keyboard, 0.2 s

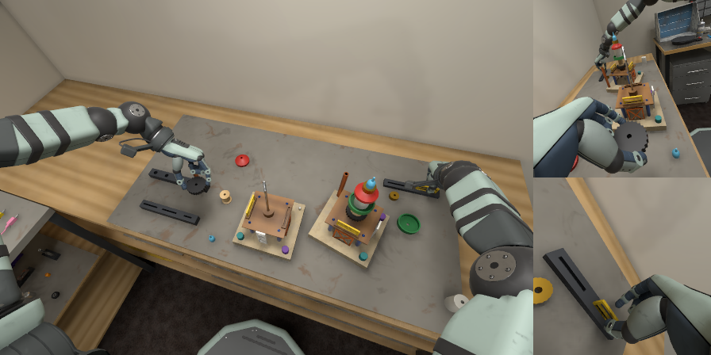R 414 625 368, 16 99 -5, 32 -1 95, 12, tips 13 22 104, 13 57 105, 6 36 62, -8 34 56. L -209 507 327, 9 84 -54, -99 0 -16, 30, tips 12 -9 104, 12 -66 105, 6 -37 55, -8 -36 48. Base. Camera 675, -6 83 55, 100 7 0

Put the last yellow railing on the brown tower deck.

R> f2 s1 L> x15
